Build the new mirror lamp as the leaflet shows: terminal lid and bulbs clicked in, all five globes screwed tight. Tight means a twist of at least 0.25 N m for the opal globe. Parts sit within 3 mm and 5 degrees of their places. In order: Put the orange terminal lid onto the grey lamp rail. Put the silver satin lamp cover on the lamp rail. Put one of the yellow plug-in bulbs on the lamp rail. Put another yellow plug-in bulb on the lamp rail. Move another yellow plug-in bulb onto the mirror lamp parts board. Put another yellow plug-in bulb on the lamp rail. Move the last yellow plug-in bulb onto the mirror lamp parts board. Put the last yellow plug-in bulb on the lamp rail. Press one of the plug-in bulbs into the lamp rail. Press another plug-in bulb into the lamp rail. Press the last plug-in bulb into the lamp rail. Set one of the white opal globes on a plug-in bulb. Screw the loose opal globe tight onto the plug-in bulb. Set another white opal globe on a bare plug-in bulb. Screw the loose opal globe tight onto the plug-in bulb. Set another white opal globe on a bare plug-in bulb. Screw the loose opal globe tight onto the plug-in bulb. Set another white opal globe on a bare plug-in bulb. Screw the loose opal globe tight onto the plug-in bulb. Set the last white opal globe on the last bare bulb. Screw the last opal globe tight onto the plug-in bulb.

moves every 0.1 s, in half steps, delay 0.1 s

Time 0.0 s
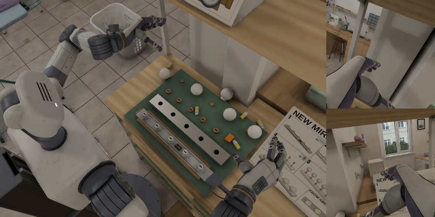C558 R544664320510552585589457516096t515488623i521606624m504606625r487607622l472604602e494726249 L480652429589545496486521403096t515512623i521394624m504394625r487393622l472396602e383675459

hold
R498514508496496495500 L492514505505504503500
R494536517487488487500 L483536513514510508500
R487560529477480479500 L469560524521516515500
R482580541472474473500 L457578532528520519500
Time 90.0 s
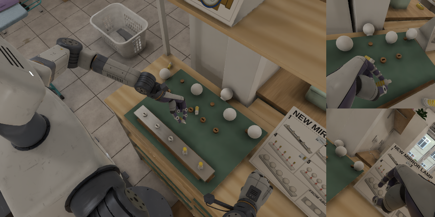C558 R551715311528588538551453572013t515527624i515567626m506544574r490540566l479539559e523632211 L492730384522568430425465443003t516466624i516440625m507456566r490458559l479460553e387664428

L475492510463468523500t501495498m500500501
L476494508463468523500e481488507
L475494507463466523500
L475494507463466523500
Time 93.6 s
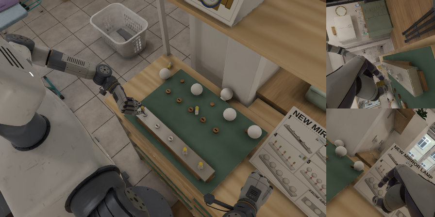C558 R551715311528588538551453572013t515527624i515567626m506544574r490540566l479539559e523632211 L450724395587549493507502600003t517466624i516440625m507456566r490458559l479460553e347650423

hold
hold
L501504499
L501510499503500500500
L500512500
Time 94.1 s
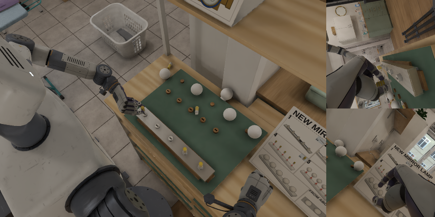C558 R551715311528588538551453572013t515527624i515567626m506544574r490540566l479539559e523632211 L450724395587549493507502600003t517466624i516440625m507456566r490458559l479460553e347650423

L500512500503500500500
L500512500503500500500
L500512500
L500510500
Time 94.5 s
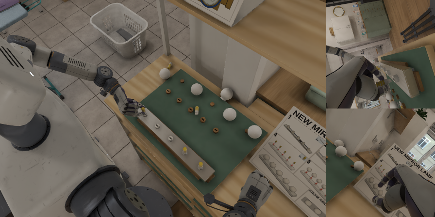C558 R551715311528588538551453572013t515527624i515567626m506544574r490540566l479539559e523632211 L450727395587549494507499600003t517466624i516440625m507456566r490458559l479460553e348651423

L500506500
L500504500
L500504500
L500504500
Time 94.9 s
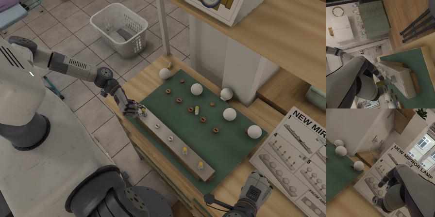C558 R551715311528588538551453572013t515527624i515567626m506544574r490540566l479539559e523632211 L450728395587549494507499600003t517466624i516440625m507456566r490458559l479460553e348652423

L500504500
L500504500
L500504500
L500506500
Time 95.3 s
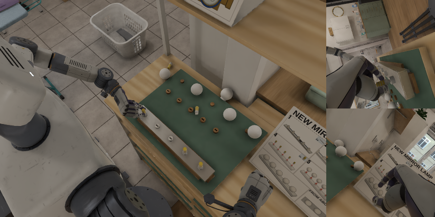C558 R551715311528588538551453572013t515527624i515567626m506544574r490540566l479539559e523632211 L450729395587549494507499600003t517466624i516440625m507456566r490458559l479460553e348653423

L500508500
Le504498504
L500502500
hold
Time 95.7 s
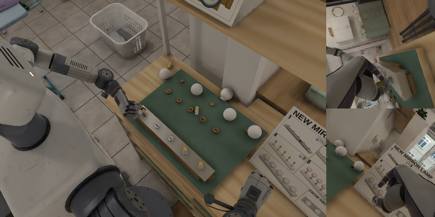C558 R551715311528588538551453572013t515527624i515567626m506544574r490540566l479539559e523632211 L450730395587549494507499600003t517466624i516440625m507456566r490458559l479460553e349653423

hold
Lt501497499i500503499
Lt501500500i500500501
Lt500502500i500498500
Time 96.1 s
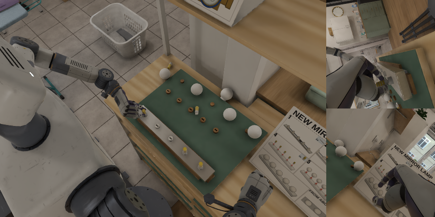C558 R551715311528588538551453572013t515527624i515567626m506544574r490540566l479539559e523632211 L450730395587549494507499600003t517466624i516440625m507456566r490458559l479460553e349653423

Lt500504500i500496500
Lt499507500i499494499m500500502r500500502l500500502
Lr500502503l500502503
Lt499503500r500502504l501502503
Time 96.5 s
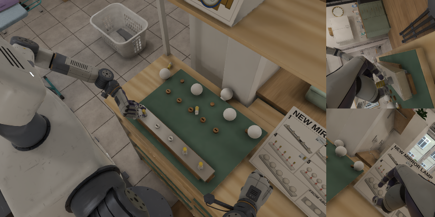C558 R551715311528588538551453572013t515527624i515567626m506544574r490540566l479539559e523632211 L450730395587549494507499600011t516471624i516435625m507456567r490458560l478460554e349653423

Lm499500502r500501504l501501503
Lr500500504
Lm500500502r500500502
L500494500m500500502r500500502l500500501
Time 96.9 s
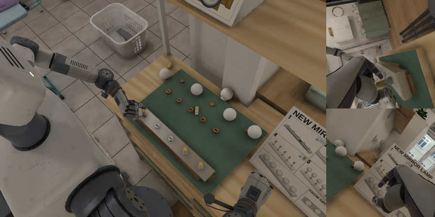C558 R551715311528588538551453572013t515527624i515567626m506544574r490540566l479539559e523632211 L450730395587549494507499600014t516473624i515433625m506456570r490460565l479461558e349653423

L500484500m500500502l500500501
L503470500504504498500t499513500i500488500m500500502l500500501
L507458498508514497500t499514500i500487500m500500502
L514456496515528492500m500500502
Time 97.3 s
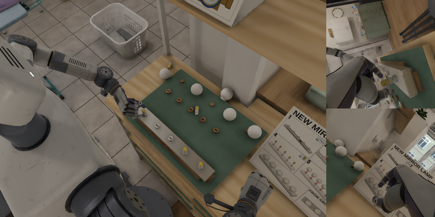C558 R551715311528588538551453572013t515527624i515567626m506544574r490540566l479539559e523632211 L450726395587548493510497600022t515479625i515427625m506456572r490460566l478461559e348651423

L524466495525542487500m500500502
L531476493533552484500e546500523
L532480494536556484500i500499500
L532482494536558484500
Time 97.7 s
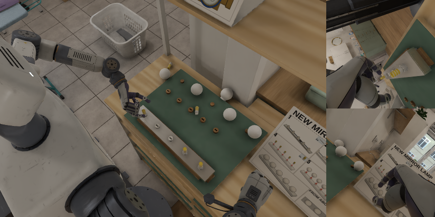C558 R551715311528588538551453572013t515527624i515567626m506544574r490540566l479539559e523632211 L455719393586543474539476589034t515487624i515420625m506456574r490460566l478461559e353649427

L532486494535556486500
L534486498538556485500
L534490501539554487500
L534494504540554485500
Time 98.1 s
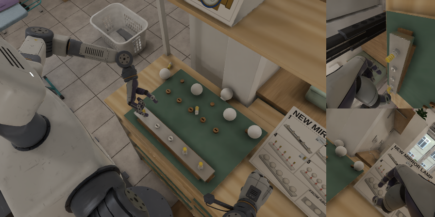C558 R551715311528588538551453572013t515527624i515567626m506544574r490540566l479539559e523632211 L462716391576544452565450557035t515487624i515419625m506456574r490460566l478461559e365650431

L534498504540552485500
L536498505542552487500
L536496505543550488500e567486512
L537496507545550486500
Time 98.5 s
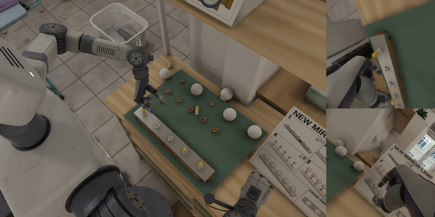C558 R551715311528588538551453572013t515527624i515567626m506544574r490540566l479539559e523632211 L468716392559553440572432511035t515487624i515419625m506456574r490460566l478461559e379650434

L541496508546548485500
L542498511547548486500
L542496511547546486500
L542498511549544485500
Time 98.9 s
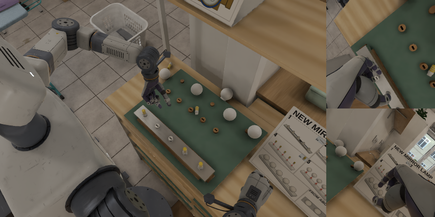C558 R551715311528588538551453572013t515527624i515567626m506544574r490540566l479539559e523632211 L476715394544568442560429463035t515487624i515419625m506456574r490460566l478461559e392647435

L544502511550544483500
L544510511550542483500
L546516509551540482500e552494490
L547522508553538480500
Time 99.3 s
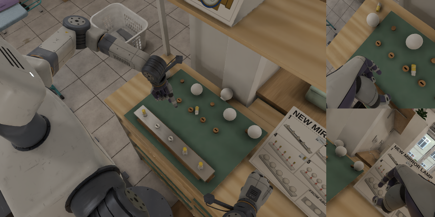C558 R551715311528588538551453572013t515527624i515567626m506544574r490540566l479539559e523632211 L484717397537581454537442428035t515487624i515419625m506456574r490460566l478461559e403646434

L550528507554538479500
L547534508554536479500
L546536506553536478500e541522478
L540532507546530482500e536518481
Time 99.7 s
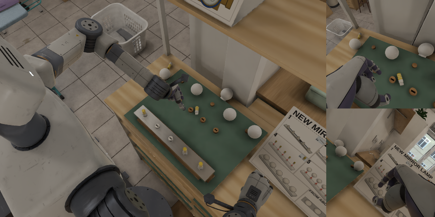C558 R551715311528588538551453572013t515527624i515567626m506544574r490540566l479539559e523632211 L496723400540589479503476403035t515487624i515419625m506456574r490460566l478461559e413647431

L531526504536524484500e522526482
L519516503522514490500e505526488
L506508500510506495500
hold
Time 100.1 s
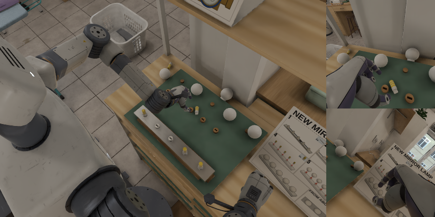C558 R551715311528588538551453572013t515527624i515567626m506544574r490540566l479539559e523632211 L502728401546588493486499401035t515487624i515419625m506456574r490460566l478461559e418652427

hold
L499502501
L504510501
L514528499
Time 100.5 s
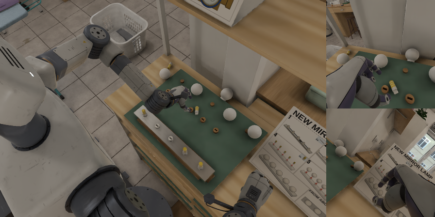C558 R551715311528588538551453572013t515527624i515567626m506544574r490540566l479539559e523632211 L502728401547588493486500401035t515487624i515419625m506456574r490460566l478461559e418652427

L521540498500498500500
L522542496
L521536495e522518479
L517530496e520512483
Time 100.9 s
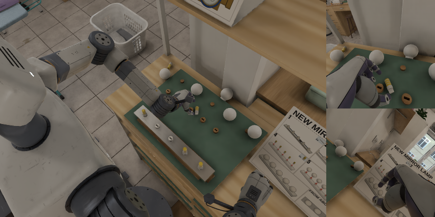C558 R551715311528588538551453572013t515527624i515567626m506544574r490540566l479539559e523632211 L506736400547588494487500401035t515487624i515419625m506456574r490460566l478461559e421657424

L513524498
L510522498
L507516501
L504508501
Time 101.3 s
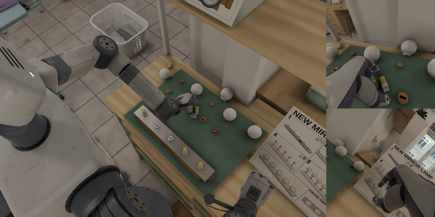C558 R551715311528588538551453572013t515527624i515567626m506544574r490540566l479539559e523632211 L509741400547588494487500401035t515487624i515419625m506456574r490460566l478461559e424660420

hold
Lt501500500
Lt501495500i500506500
Li500510500
Li500505500
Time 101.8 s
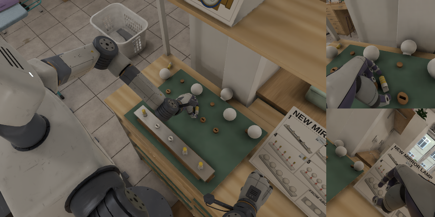C558 R551715311528588538551453572013t515527624i515567626m506544574r490540566l479539559e523632211 L509741400547588493487499401034t515487624i515420625m506456574r490460566l478461559e424660420

Lt500495500i500505500
hold
Lt500496500
Lt499495500
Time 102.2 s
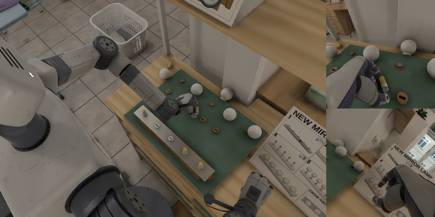C558 R551715311528588538551453572013t515527624i515567626m506544574r490540566l479539559e523632211 L509741400547588493487500401027t516484624i515427625m506456574r490460566l478461559e424660420

hold
Lt499495500
Lt499497499i500503499
Lt500492499i501508499m500500498r500500498l501499499
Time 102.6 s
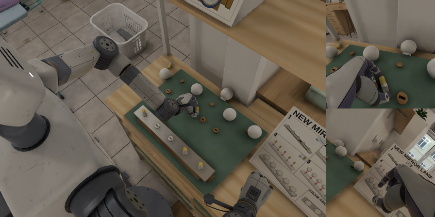C558 R551715311528588538551453572013t515527624i515567626m506544574r490540566l479539559e523632211 L509741400547588493487500401026t515482625i515427625m506456574r490460566l478461559e424660420

Lt500487498i501513498m500500497r500500497l501500497
Lt501485498m500500497l501499497
L500492503i501512497m500500497r500500497
L500484500t501485497i502513497m500500497r500500497l501499498
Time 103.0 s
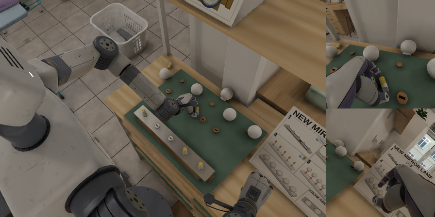C558 R551715311528588538551453572013t515527624i515567626m506544574r490540566l479539559e523632211 L509741400547588493487499401024t515482625i515429625m507456572r490460564l479461557e424660420

L501478501t500488498i501511498m500500497l500500498
L500482500t500493499i501507499m500500497r500500497l500500498
L500488500t500497500i500502500m500500497l500500498
Lr500499498l500499499
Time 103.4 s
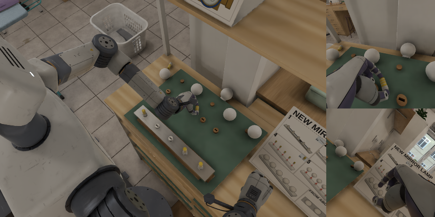C558 R551715311528588538551453572013t515527624i515567626m506544574r490540566l479539559e523632211 L509738400547588494487500401018t515477624i515433625m507456568r490460561l479460555e424659421

Lm499500500l500499500
Lt500495499i500504499m500500501r500499500l500500501
L496500499500498500500t501496499i500503499m500500502r500500501l500500502
L480496490497496500500t501497500i500503500m500500503r500500502
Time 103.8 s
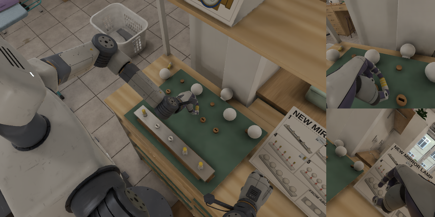C558 R551715311528588538551453572013t515527624i515567626m506544574r490540566l479539559e523632211 L509737400547588494487500401018t515477624i515432625m506456566r490459559l478460554e424659421

L462492479493494502500t501498500i500502500r500500503l501501502e468516506
L452494473492494500500t500498500m500500503l501501502
L449498470492494500500r500500502e458526502
L449502470492494500500m500500502l500500501e456532498
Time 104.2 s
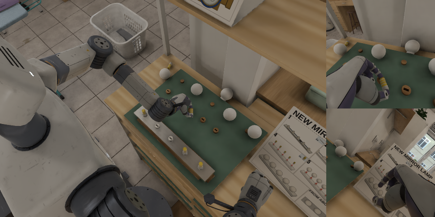C558 R551715311528588538551453572013t515527624i515567626m506544574r490540566l479539559e523632211 L501736395547588492491495401018t516477625i515432625m506457570r490459562l479461556e419661422

L453508474493494502500t500499500l500500501e462528498
L468512482494496500500m500500501r500500501e473524494
L484516491m500500501e481522491
L496520496e488520489
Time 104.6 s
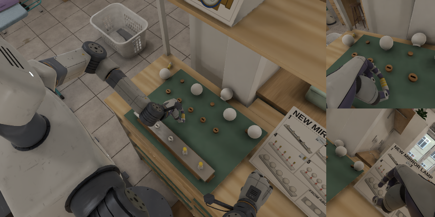C558 R551715311528588538551453572013t515527624i515567626m506544574r490540566l479539559e523632211 L493737391547588489495490401018t516478625i515432625m506457571r490459563l479461557e411667422

L499518499e491518489
L500512500m500500501
hold
Lr500501501l500500501
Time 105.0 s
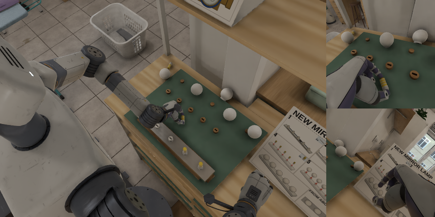C558 R551715311528588538551453572013t515527624i515567626m506544574r490540566l479539559e523632211 L493740390547588489495490401018t516478625i515432625m507457572r490459563l479461557e409670420

Li500501500
hold
Le481526485
L501502499e460550469
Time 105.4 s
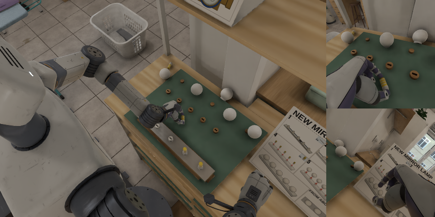C558 R551715311528588538551453572013t515527624i515567626m506544574r490540566l479539559e523632211 L493740390547588489495490401019t516478625i515432626m507457572r490460564l478461558e409670420

Le453560460
Le454558456
Le455556451
Le459552447
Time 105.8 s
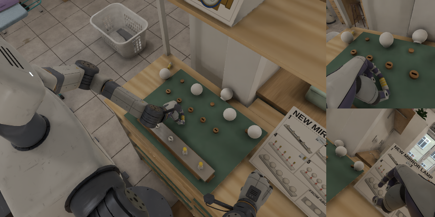C558 R551715311528588538551453572013t515527624i515567626m506544574r490540566l479539559e523632211 L493740390546588489495490401018t516478625i515432626m507457572r490460564l478461558e400681413

Le462552441
Le464550435
Le468546431
Lt499498499e472544424
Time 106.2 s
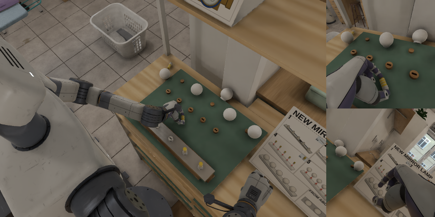C558 R551715311528588538551453572013t515527624i515567626m506544574r490540566l479539559e523632211 L493740390546588488495490401019t516478625i515432626m507457572r490460564l478461558e392692401

Le476540419
Le480538415
L499502501e486530420
Le493518448
